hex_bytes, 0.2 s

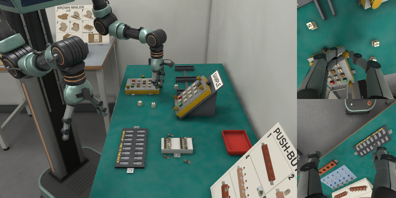R -219 477 628, 0 100 0, 61 0 80, 126, tips 0 -75 146, 12 74 147, -12 74 147. L 20 610 1092, 0 100 0, -41 0 -91, 8, tips 0 13 145, 12 -11 146, -12 -12 147. Base. Camera 679, -2 54 84, 100 4 0

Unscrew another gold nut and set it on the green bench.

80080080080080080000080080080080080080080080080087088B8147EF806CEEFFF800800800800800800800800800800800800
